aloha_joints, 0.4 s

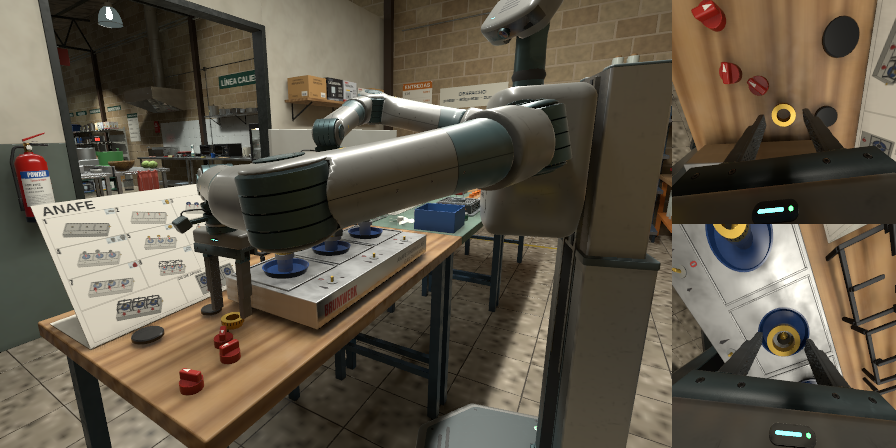R joints 106 15 -106 108 -78 75 45, 518 7 134, 0 0 -100, 70 -71 1, 79. L joints 78 53 -82 98 82 -89 -54, 616 346 41, 0 0 -100, 99 -16 0, 69. Torso joints 652. Base. Camera 166 920 375, 34 -91 -23, -94 -34 -3
[1.356, 0.917, -1.429, 1.713, 1.434, -1.558, -0.947, 0.54, 1.859, 0.260, -1.848, 1.890, -1.369, 1.303, 0.790, 0.62, 0.652, 0.000, 0.000, 0.000]

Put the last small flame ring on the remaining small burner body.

[1.320, 0.909, -1.441, 1.704, 1.406, -1.523, -0.947, 0.54, 1.909, 0.416, -1.828, 1.886, -1.316, 1.373, 0.565, 0.60, 0.655, 0.000, 0.000, 0.000]
